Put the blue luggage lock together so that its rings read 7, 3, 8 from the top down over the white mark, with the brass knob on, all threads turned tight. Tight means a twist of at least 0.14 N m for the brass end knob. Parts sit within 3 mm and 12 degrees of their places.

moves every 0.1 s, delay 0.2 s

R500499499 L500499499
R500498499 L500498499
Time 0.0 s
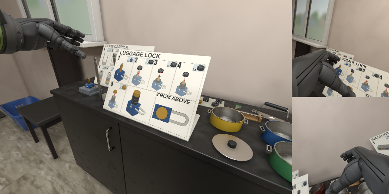C526 R588512307447527580576475559081t513490603i518589604m503590605r489590602l476588586e622561213 L460506334575546547534534412081t513510603i518411604m503411605r489410602l476412586e382545270 E532526

R500496499e500496500 L500496499e500496500
R500492499e500492500 L500492499e500492500
R499486499e500487500 L500486498e500487500
R499481498e500482500 L500481498e500482500
R500476498e500478501 L499476499e500478501
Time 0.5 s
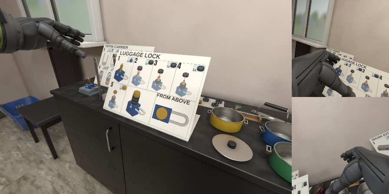C526 R588511307447527580576475559081t513490603i518589604m503590605r489590602l476588586e622560213 L460506334575546547534534412081t513510603i518411604m503411605r489410602l476412586e382544270 E532526

R500472498e500474501 L499472499e500474501
R500468499e500471502 L500468499e501470502
R500469499e500471502 L500469499e501471502
R500472499e500473501 L500472499e500473501
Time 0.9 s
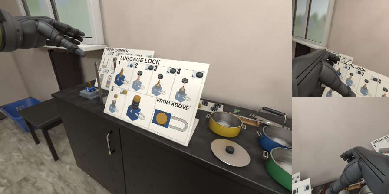C526 R588511307447527580576475559081t513490603i518589604m503590605r489590602l476588586e621560214 L459506334575546547534534412081t513510603i518411604m503411605r489410602l476412586e382544271 E532526

R500472499e500473500 L500472499e500473501
R500472499e500473500 L500472499e500473500
R499473499e500474500 L500473498e500474500
R500474499e500475500 L499474498e500475500
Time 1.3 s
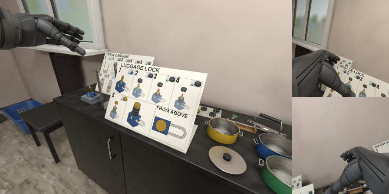C526 R588510307447527580576475559081t513490603i518589604m503590605r489590602l476588586e621560214 L460505334575546547534534412081t513510603i518411604m503411605r489410602l476412586e382544271 E532526

R500473499e500474500 L500473499e500474500
R500475498e500476500 L500475499e500475500
R500475498e500476500 L500475499e500475500
R500476498e500476500 L500475498e500476500
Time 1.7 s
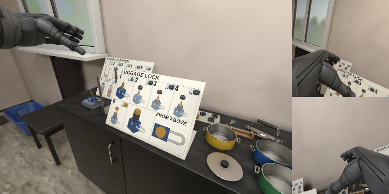C526 R588510307447527580576475559081t513490603i518589604m503590605r489590602l476588586e621559214 L460505334575546547534534412081t513510603i518411604m503411605r489410602l476412586e382543271 E532526

R500476499e500477500 L500476499e500477500
R499478499e500478500 L499478499e500478501
R500475499e500476501 L499475499e500476501
R500474499e500474500 L500474498e500474500
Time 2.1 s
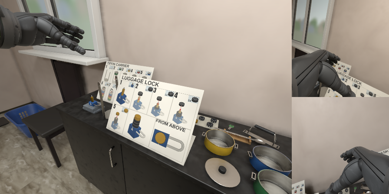C526 R588509307447527580576475559081t513490603i518589604m503590605r489590602l476588586e621559214 L460504334575546547534534412081t513510603i518411604m503411605r489410602l476412586e382543271 E532526

R500474499e500475499 L500475498e500474499
R500475498e500475499 L500475498e500475500
R500475498e500475500 L500475499e500475500
R499474498e500475500 L500474499e500475501
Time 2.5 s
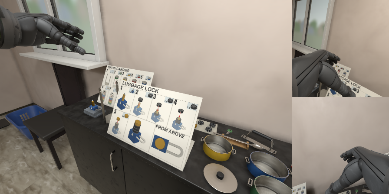C526 R588510307447527580576475559081t513490603i518589604m503590605r489590602l476588586e621559214 L460505334575546547534534412081t513510603i518411604m503411605r489410602l476412586e382543271 E532526

R499474499e500475500 L500474499e500475500
R499476499e500476500 L499476499e500476500
R500475499e500476500 L499475499e500475500
R500473499e500474500 L500473498e500474500
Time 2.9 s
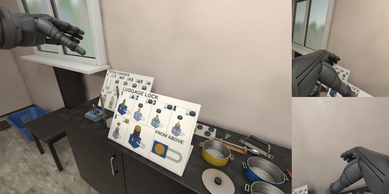C526 R588510307447527580576475559081t513490603i518589604m503590605r489590602l476588586e621559214 L460505334575546547534534412081t513510603i518411604m503411605r489410602l476412586e382543271 E532526

R500473498e500475501 L500473498e500474501
R500472498e500473501 L500472498e500473501
R500471498e500473500 L500471499e500472501
R500472499e500473500 L500472499e500473500
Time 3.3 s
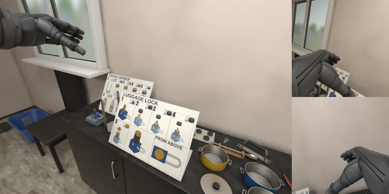C526 R588510307447527580576475559081t513490603i518589604m503590605r489590602l476588586e621559214 L460505334575546547534534412081t513510603i518411604m503411605r489410602l476412586e382543271 E532526

R500476499e500475499 L499475499e500476499
R500478499e500478500 L499478498e500478500
R500477498e500477500 L500477498e500477500
R499475498e500477500 L500476498e500476501
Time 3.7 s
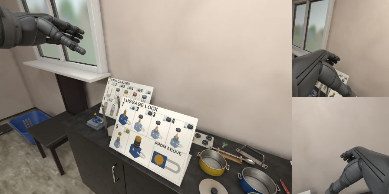C526 R588509307447527580576475559081t513490603i518589604m503590605r489590602l476588586e621559214 L460504334575546547534534412081t513510603i518411604m503411605r489410602l476412586e382543271 E532526

R499474498e500475500 L500475499e500475500
R499476499e500476500 L500476499e500476500
R500479499e500478498 L500479498e499478499
R500484499e500482497 L499483498e499481498
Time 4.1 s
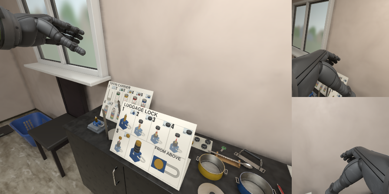C526 R588510307447527580576475559081t513490603i518589604m503590605r489590602l476588586e621560214 L460505334575546547534534412081t513510603i518411604m503411605r489410602l476412586e382544271 E532526

R500488498e500487497 L499488498e499487498
hold
hold
L500498499
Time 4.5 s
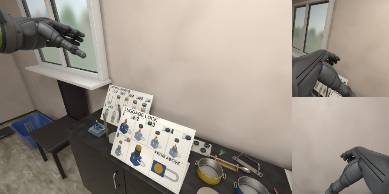C526 R588512307447527580576475559081t513490603i518589604m503590605r489590602l476588586e622561213 L459506334575546547534534412081t513510603i518411604m503411605r489410602l476412586e382545270 E532526

hold
hold
hold
E497501
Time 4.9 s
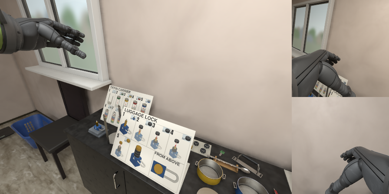C526 R588511307447527580576475559081t513490603i518589604m503590605r489590602l476588586e622560213 L460506334575546547534534412081t513510603i518411604m503411605r489410602l476412586e382545270 E532526

E482506
E454515
E420525
E389535
E367542
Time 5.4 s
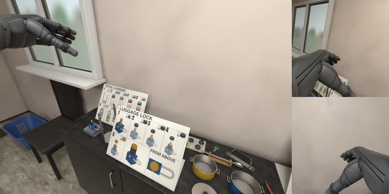C528 R583511313441527577572475564081t513490603i518589604m503590605r489590602l476588586e622560221 L452506331572546552540534415081t513510603i518411604m503411605r489410602l476412586e379544263 E528527

E356546
E358545
E373540
E399532
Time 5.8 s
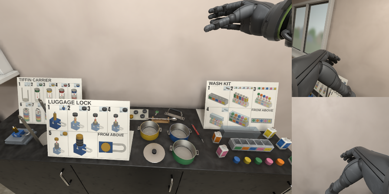C537 R529507345411527538531475592081t513490603i518589604m503590605r489590602l476588586e608556284 L406502296537546581577534445081t513510603i518411604m503411605r489410602l476412586e376540200 E498537

E435521
hold
hold
hold
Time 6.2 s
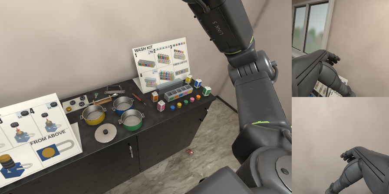C546 R471504347404527493486475596081t513490603i518589604m503590605r489590602l476588586e570553330 L385499248496546589593534487081t513510603i518411604m503411605r489410602l476412586e402537149 E471545

hold
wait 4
Ri501500500r500489501l500497502
Rm501500500r500467495l501480506
Ri502500500m502500500r501449473l505453495
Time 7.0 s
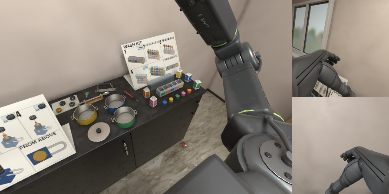C546 R466503346404527488481475595081t513490603i518589604m503590605r489590602l476588586e565552333 L384498243492546588594534491081t513510603i518411604m503411605r489410602l476412586e406536145 E468546

Rr502458459l506450470
Rr502481461l504470461
Rr501496482l500494473
Rl500501489
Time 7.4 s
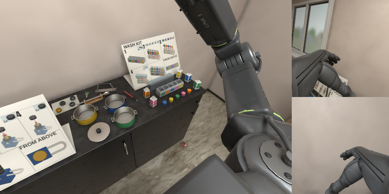C546 R466503346404527488481475595081t513490603i520589604m505590605r491537577l481539579e565552333 L384498243492546588594534491081t513510603i518411604m503411605r489410602l476412586e406536145 E468546

Rr500500497
R500501499499499501500l501500498
R499504498493497503500r500500498
R497509496483493508500r500500499l500500499
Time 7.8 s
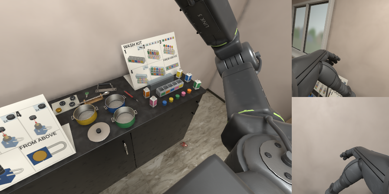C546 R466503346404527488481475595081t513489603i520589604m505590605r492533558l482533552e565552333 L384498243492546588594534491081t513510603i518411604m503411605r489410602l476412586e406536145 E468546

R495516494469488513500e504517498
R494521493455484518500e507523496
R496524495440481523500e513528493
R500525499425479528500e515533490
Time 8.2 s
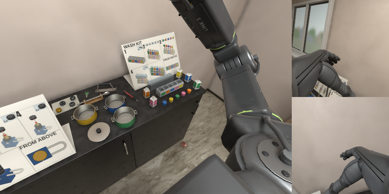C546 R465506345404517479476488596081t513489603i520589604m505590605r492533555l482533550e565555333 L384498243492546588594534491081t513510603i518411604m503411605r489410602l476412586e406536145 E468546

R507527507411478532500e518538486
R515529520398478534500e521541482
R523535535388479537500e523540478
R530544550380481539500e527538474
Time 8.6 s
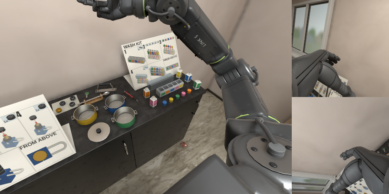C546 R464512344414465464450546573081t513489603i520589604m505590605r492533555l482533550e570566330 L384498243492546588594534491081t513510603i518411604m503411605r489410602l476412586e406537145 E468546

R537558561376484542500e528534471
R543575568375488545500
R548592567377493548500
R552605561383500550500e530518468
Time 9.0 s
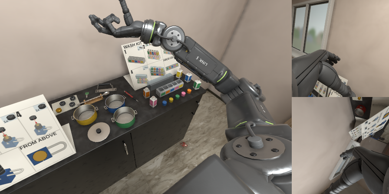C546 R473524360444424532417552479081t513489603i520589604m505590605r492533555l482533550e578578323 L384499243492546588594534491081t513510603i518411604m503411605r489410602l476412586e406537145 E468546

R555613549391507550500e529511469
R556614535403514549500e528505471
R555608521415520545500e524501475
R552598509429523539500e521499478
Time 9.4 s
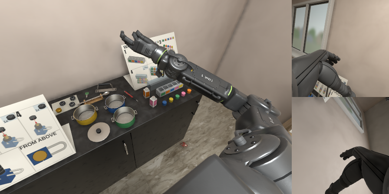C546 R490558383467496594417453469081t513489603i520589604m505590605r492533555l482533550e587586312 L384498243492546588594534491081t513510603i518411604m503411605r489410602l476412586e406537145 E468546

R545582501442523531500e517497483
R536564496457520523500e513497487
R526543495471516515500e508497492
R515524496484510508500
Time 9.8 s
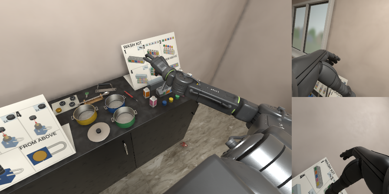C546 R507593388472560575451424543081t513489603i520589604m505590605r492533555l482533550e594586304 L384498243492546588594534491081t513510603i518411604m503411605r489410602l476412586e406537145 E468546

hold
R502503498
R500500499499500500500
hold
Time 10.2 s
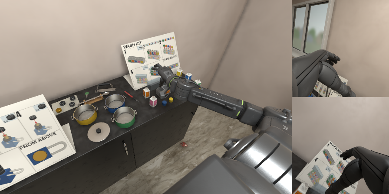C546 R513605386472574561469433567081t513489603i520589604m505590605r492533555l482533550e596586302 L384498243492546588594534491081t513510603i518411604m503411605r489410602l476412586e406537145 E468546

hold
B501501501
B507504508
B518509521
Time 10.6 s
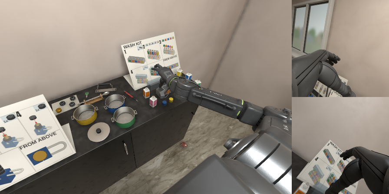C546 R513605386472575561469433568081t513489603i520589604m505590605r492533555l482533550e596586302 L384498243492546588594534491081t513510603i518411604m503411605r489410602l476412586e406537145 E468546

B531516536
B541522548
R494502503 B548527557
B552530563
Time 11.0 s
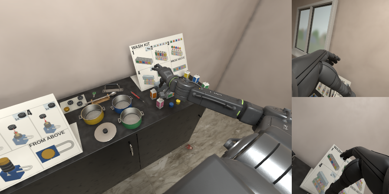C546 R513605386472574561469433567081t513489603i520589604m505590605r492533555l482533550e594586304 L384498243491546589593535491081t513510603i518411604m503411605r489410602l476412586e403537146 E468546

B554532565
B553531563
B549528558
B542523550
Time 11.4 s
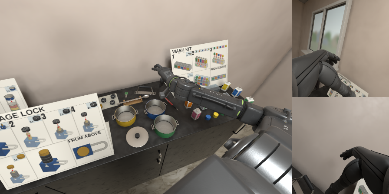C547 R513605386472575561469433568081t513489603i520589604m505590605r492533555l482533550e596585301 L384498243492546588594534491081t513510603i518411604m503411605r489410602l476412586e406537144 E468546

B532518539
B521511526
B509505511
hold
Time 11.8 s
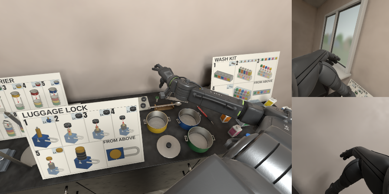C547 R514605385473575561468434568081t513489603i520589604m505590605r492533555l482533550e598585301 L384499243492546588594533491081t513510603i518411604m503411605r489410602l476412586e408537144 E468546

hold
hold
hold
hold
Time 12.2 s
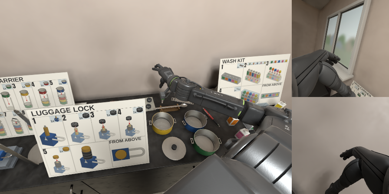C546 R514605386472574561469433567081t513489603i520589604m505590605r492533555l482533550e596585302 L384498243492546589594534491081t513510603i518411604m503411605r489410602l476412586e406537145 E468546

hold
hold
hold
hold
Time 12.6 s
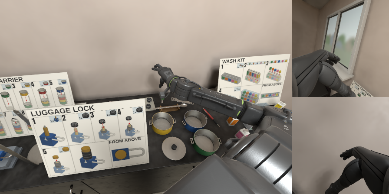C546 R514605386472575561469433568081t513489603i520589604m505590605r492533555l482533550e597585302 L384499243492546588594534491081t513510603i518411604m503411605r489410602l476412586e406536145 E468546

hold
hold
R498509499499499500500
R496521500498498499500
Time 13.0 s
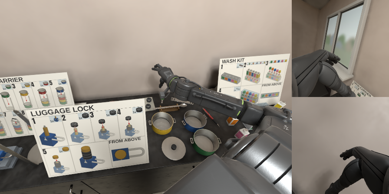C546 R514605386472574561469433568081t513489603i520589604m505590605r492533555l482533550e596585302 L384498243492546588594534491081t513510603i518411604m503411605r489410602l476412586e406537145 E468546

R492538500496497498500
R489550500495495498500
R488555500494495497500
R488554500494494497500
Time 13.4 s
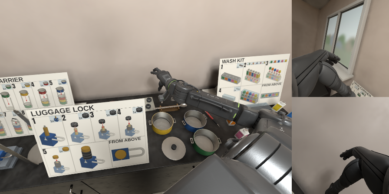C546 R512613386472576558466436569081t513489603i520589604m505590605r492533555l482533550e594589302 L384498243492546588594534491081t513510603i518411604m503411605r489410602l476412586e406537145 E468546

R491543500495495497500
R493532499496496498500
R496518499
hold
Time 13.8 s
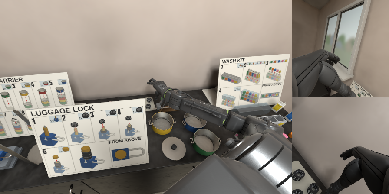C546 R508630386471581551460441570081t513489603i520589604m505590605r492533555l482533550e589596301 L384498243492546588594534491081t513510603i518411604m503411605r489410602l476412586e406536145 E468546

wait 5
R501499499
hold
hold
R499498498494500497500t500505501i500492501m500494500
R497498498488500493500t500511501i500486501m500489500
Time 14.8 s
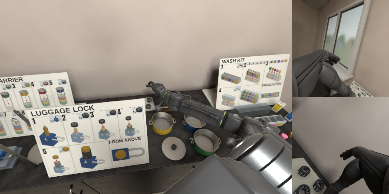C546 R508633386471582550459442571081t513489603i520589604m505590605r492533555l482533550e587598301 L384498243492546588594534491081t513510603i518411604m503411605r489410602l476412586e406537145 E468546

R495498497481500489500t500511501i500487500m500488500
R495500496476500485500t500512500i500489500m500488500
R495501495473497483500t500512500i500489500m500488500
R495503493472491482500t500512500i500495500m500489500
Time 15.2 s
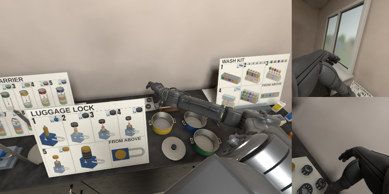C546 R506633386476588541456452576066t513499605i520576605m505579605r492533555l482533550e588592307 L384498243492546588594534491081t513510603i518411604m503411605r489410602l476412586e406537145 E468546

R494505491475482482500t500505500i500495500m500495500
R493507491480474485500t500504500m500496500
R493510491487468490500t500504500i500497500
R494512492493464495500t501516497i499492499m500491498r500501498l500500498
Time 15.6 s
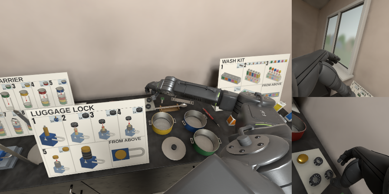C546 R505635383493599512444486582043t513512605i520567605m505567605r492533555l482533550e583583317 L384498243492546588594534491081t513510603i518411604m503411605r489410602l476412586e406536145 E468546

R496514493498463498500t500502500i500498500m500498500r500501500l501500500
R497514495500462500500t500496500i500502500m500502500r500500501
R498514496500462501500l500500501
R499513497500462501500
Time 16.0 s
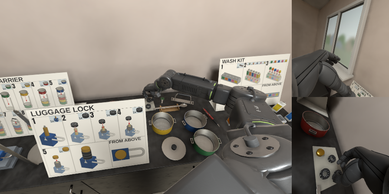C546 R504639380501600500417501556027t513521603i519560605m505560604r492534554l482533549e579581321 L384498243492546588594534491081t513510603i518411604m503411605r489410602l476412586e406537145 E468546

R499512498500462501500
R499510498500462501500
R499508498500463501500
R499506498501466501500
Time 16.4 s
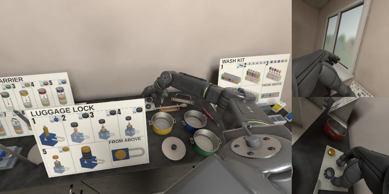C546 R503644379501600499401501517038t513514604i520564605m505564605r492534556l482533550e572585323 L384498243492546588594534491081t513510603i518411604m503411605r489410602l476412586e406537145 E468546

R500505499501472500500
R500504499501480500500
R500503499500488500500
hold
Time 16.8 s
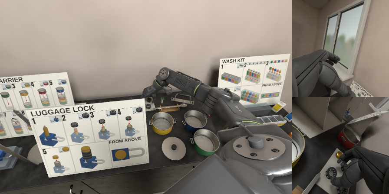C546 R503646379500600500402500478038t513514604i520564605m505565605r492534556l482533550e563587326 L384498243492546588594534491081t513510603i518411604m503411605r489410602l476412586e406537145 E468546

R501500499
hold
hold
R501505499
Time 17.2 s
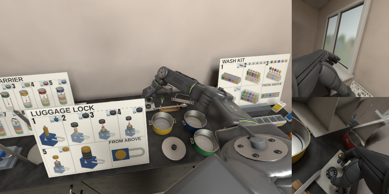C546 R503647379500600500405500468038t513514604i520564605m505565605r492534556l482533550e559587327 L384498243492546588594534491081t513510603i518411604m503411605r489410602l476412586e406537145 E468546

R500511499
R500516499
R500516499
R501513499
R501508499t500503500i500498500m500498500
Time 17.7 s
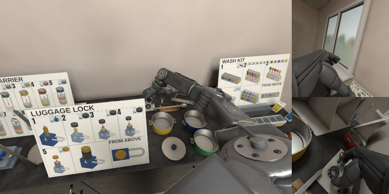C546 R503650379500600500405500468038t513514604i520564605m505565605r492534556l482533550e557588326 L384498243492546588594534491081t513510603i518411604m503411605r489410602l476412586e406537145 E468546

R501504500t500505500i500495500m500496500
Rt500505500m500496500
Rt500504500i500495500m500496500
Rt500503500i500495500m500496500
